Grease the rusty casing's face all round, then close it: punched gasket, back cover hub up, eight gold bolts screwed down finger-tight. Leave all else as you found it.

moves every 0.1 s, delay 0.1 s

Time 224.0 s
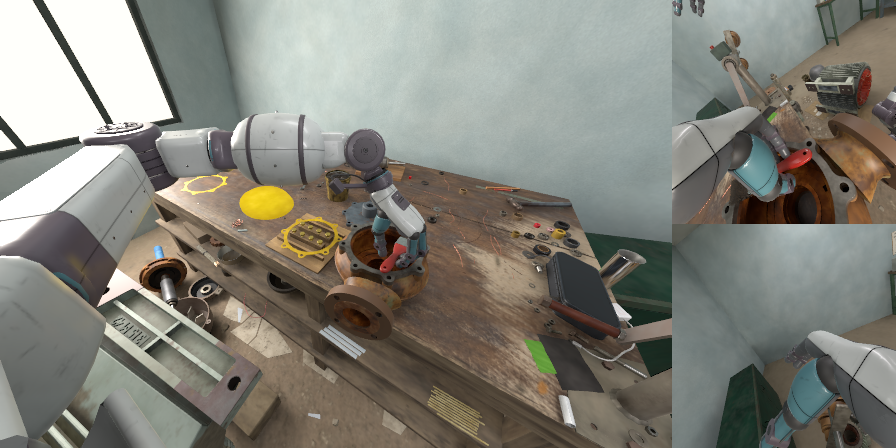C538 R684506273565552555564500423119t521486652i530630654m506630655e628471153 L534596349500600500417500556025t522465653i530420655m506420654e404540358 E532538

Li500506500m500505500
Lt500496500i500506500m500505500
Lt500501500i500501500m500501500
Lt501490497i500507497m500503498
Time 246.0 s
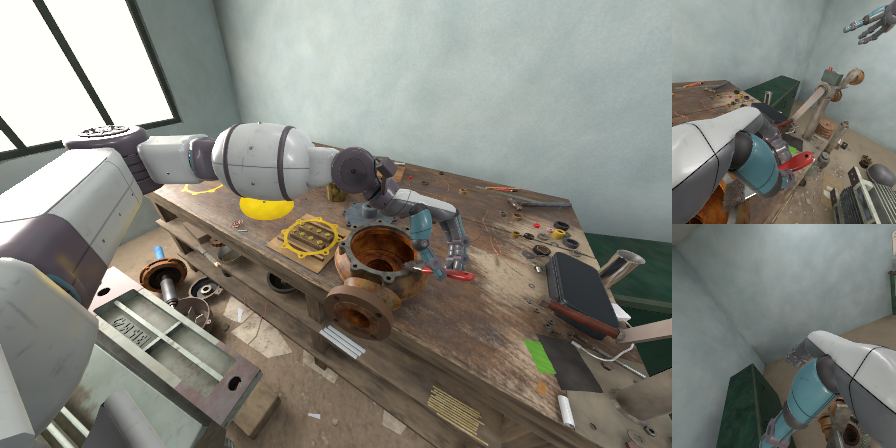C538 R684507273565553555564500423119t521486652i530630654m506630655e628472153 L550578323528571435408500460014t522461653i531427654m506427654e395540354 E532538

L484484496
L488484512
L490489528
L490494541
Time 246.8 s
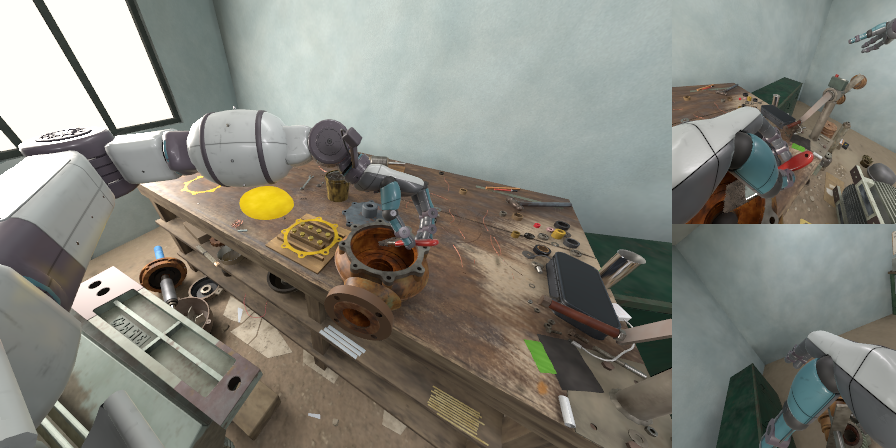C538 R684506273565552555564500423119t521486652i530630654m506630655e629471153 L538571343529570435408501460014t523461653i531427654m506427654e387541349 E532538

L489500546500500501500
L489501544
L490502539e504500502
L493507526
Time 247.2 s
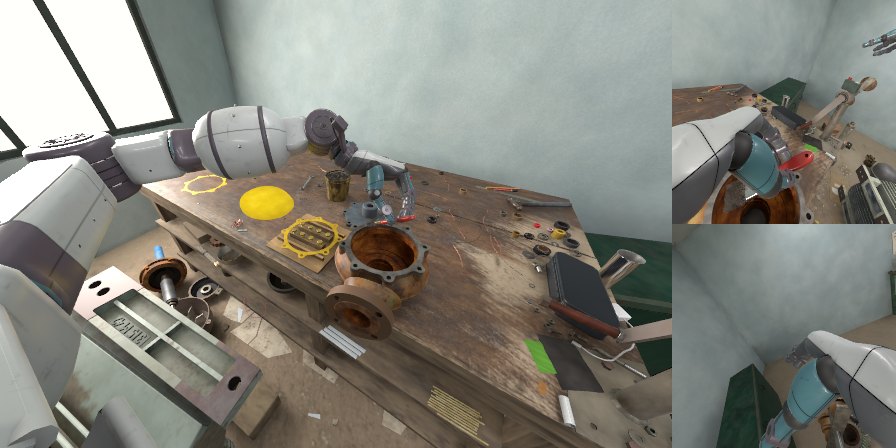C538 R684506273565552555564500423119t521486652i530630654m506630655e629471153 L533571361528570435408500460014t523461653i531427654m506427654e388543350 E532538

L497510513
L499509504
hold
hold
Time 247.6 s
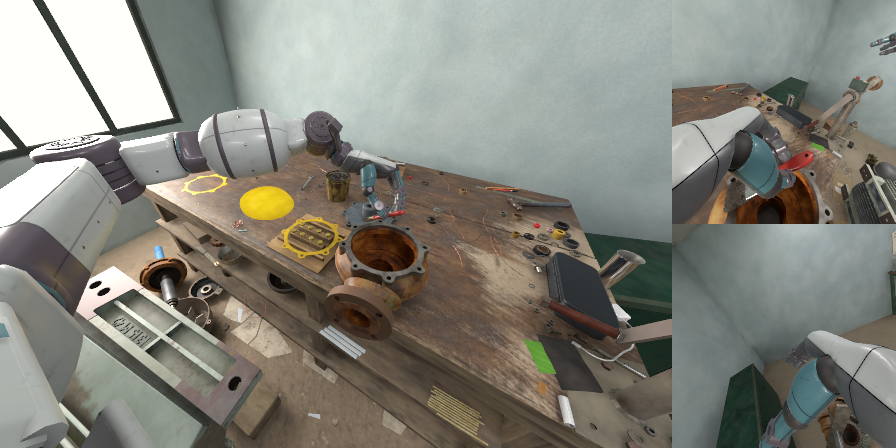C538 R684507273565552555564500423119t521486652i530630654m506630655e629472153 L532575367528571435408500460014t523461653i531427654m506427654e388544350 E532538

hold
L500500501495500498500
L498501502491500496500
L494504501492500497500
L489506498
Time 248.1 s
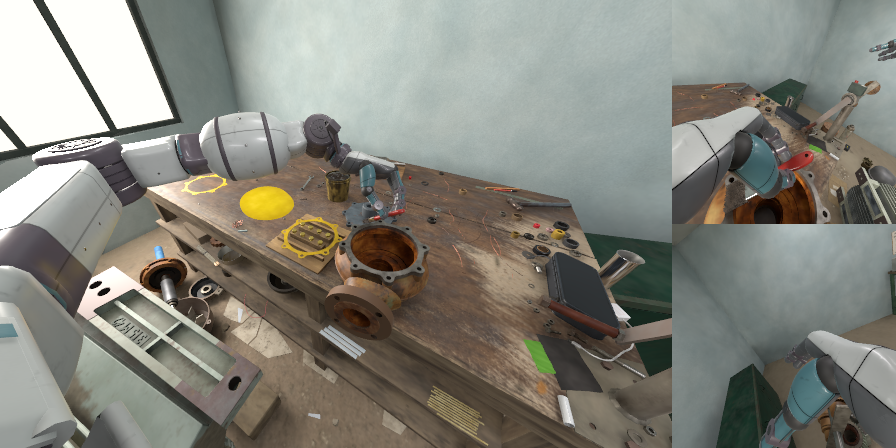C538 R684507273565552555564500423119t521486652i530630654m506630655e629472153 L532575367530565430408500460014t523461653i531427654m506427654e388546350 E532538

L484504492
L479502488
L477501486
L479500484
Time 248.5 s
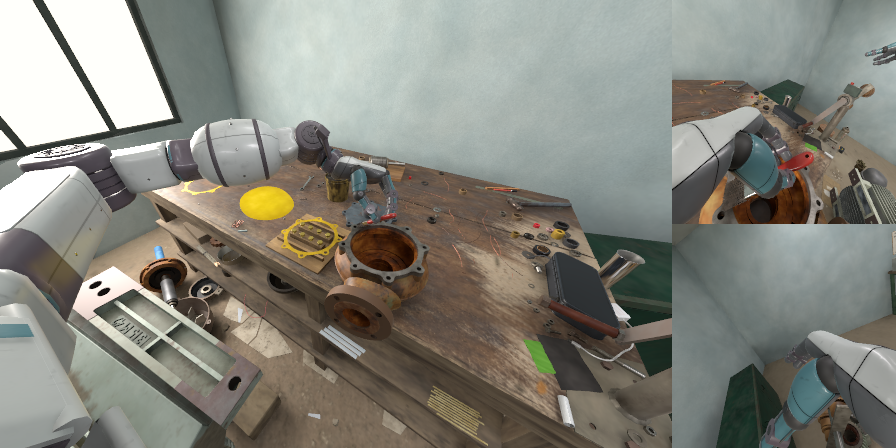C538 R684507273565552555564501423119t521486652i530630654m506630655e629472153 L525576364531564429408500460014t523461653i531427655m506426654e380546345 E532538

L482501481
L484501479e480495486
L487500477e482494487
L489500476
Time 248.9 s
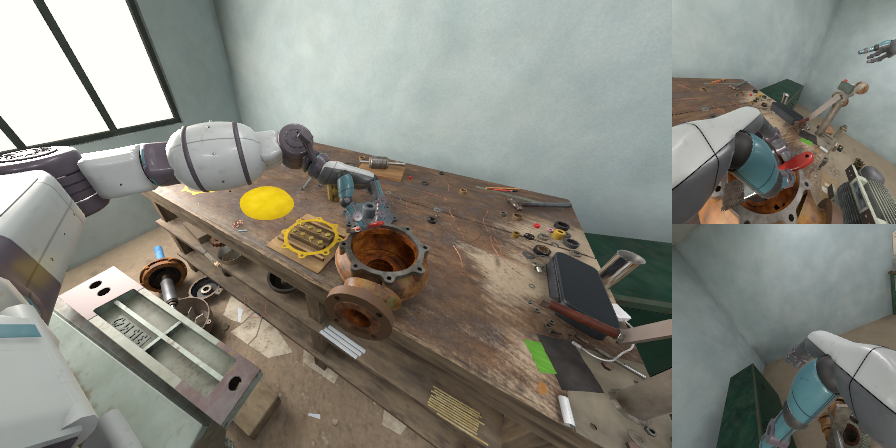C538 R684507273565552555564500423119t521486652i530630654m506630655e629472153 L518576355531564430408500460014t523461653i531427655m506427654e372544339 E532538

L492500475
L495501475
L498501475t506472490i498521491m500505498
L501500474
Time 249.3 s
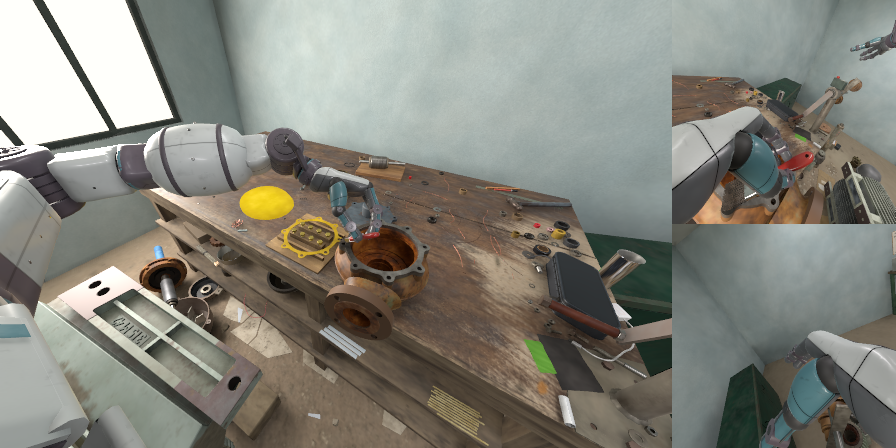C538 R684506273565552555564500423119t521486652i530630654m506630655e629471153 L515576345531564429408500460014t523461653i531427655m506427654e368544335 E532538

L504500474
L507500474500500499500
L510500476
L512500477
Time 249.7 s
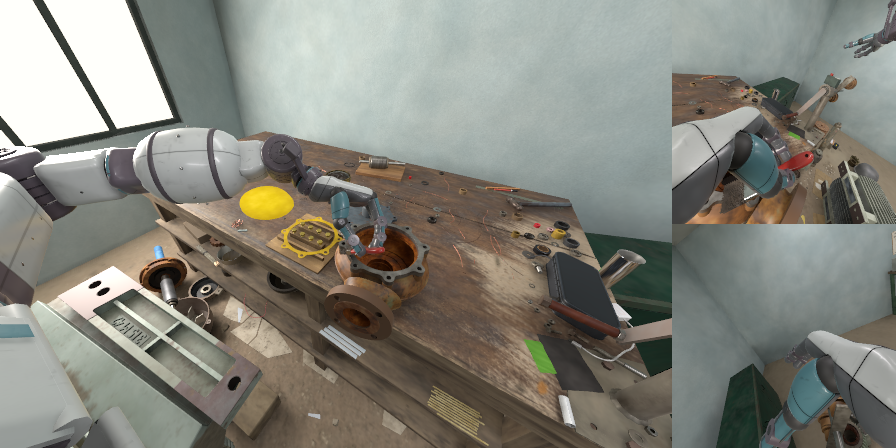C538 R684506273565552555564500423119t521486652i530630654m506630655e629471153 L517576335531564430408500460014t523461653i530427654m506427654e367544335 E532538

L515500479
L517500480e510498509
L520500482
L521500485
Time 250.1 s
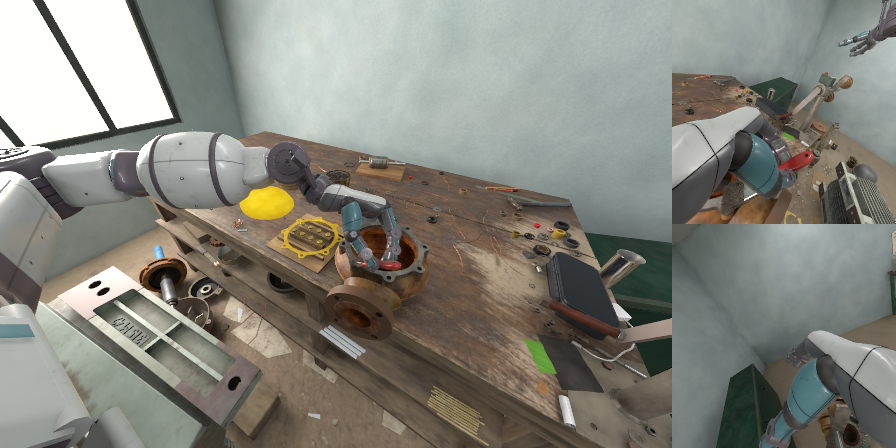C538 R684506273565552554564500423119t521486652i530630654m506630655e629471153 L523576326531564429408500460014t523461653i530427654m506427654e371544338 E532538

L523501488
L524500490
L526500493
L526500496e523499516
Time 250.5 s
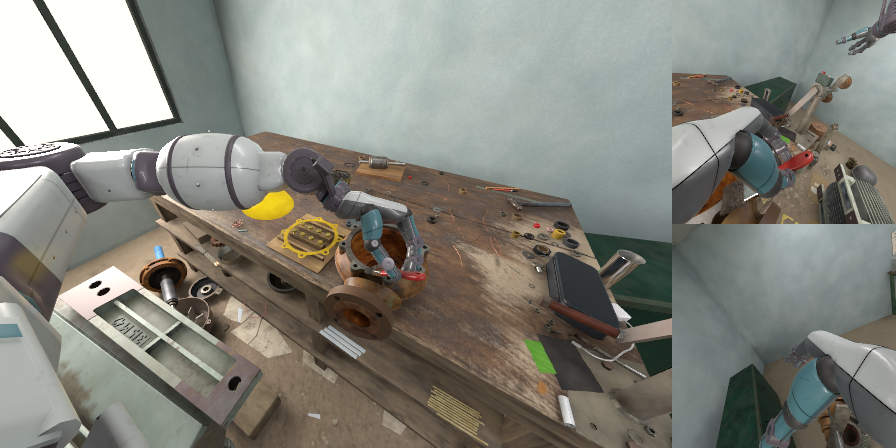C538 R684507273565552554564500423119t521486652i530630654m506630655e629471153 L533577322531564429408500460014t523461653i530427654m506427654e380545345 E532538

L526500499e526496516
L526500502t504472490m500503499
L526500505
L524498507
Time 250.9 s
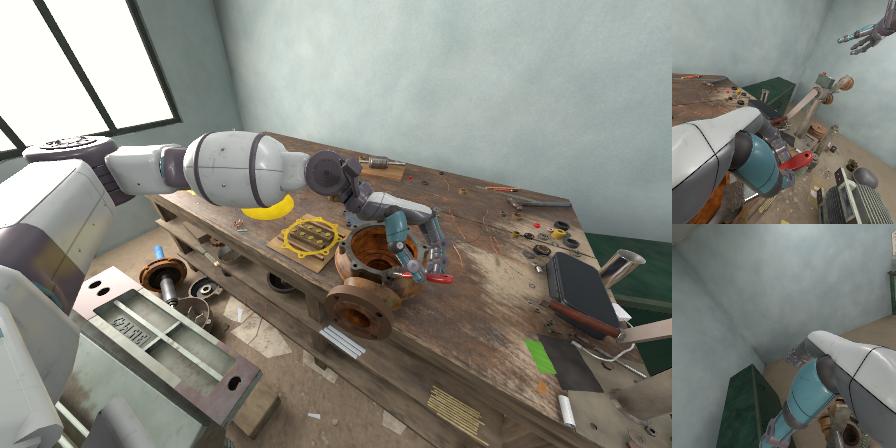C538 R684506273565552554564500423119t521486652i530630654m506630655e628471153 L544576322530564429408500460014t523461653i530427654m506427654e390544351 E532538

L518490508
L510482509
L496482519
L484489530
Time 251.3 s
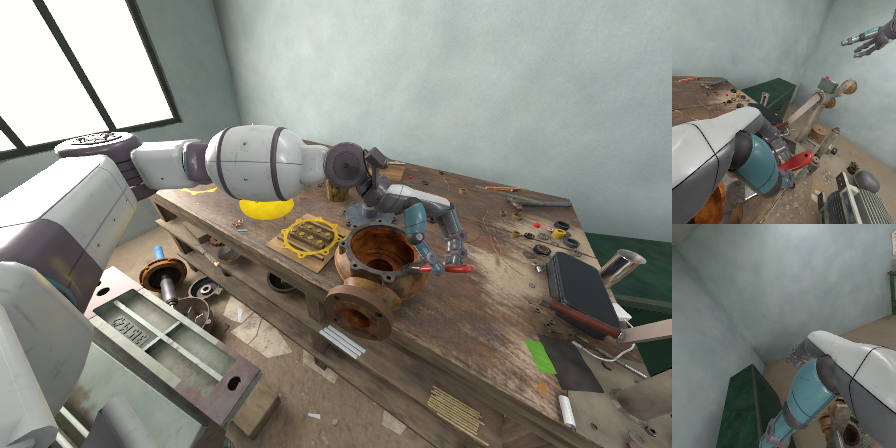C538 R684506273565552554564500423119t521486652i530630654m506630655e628471153 L550572325531563429408500460014t522461653i530427654m506426654e394543353 E532538

L476497539e481502490
L475500541
L475501542
L476501541
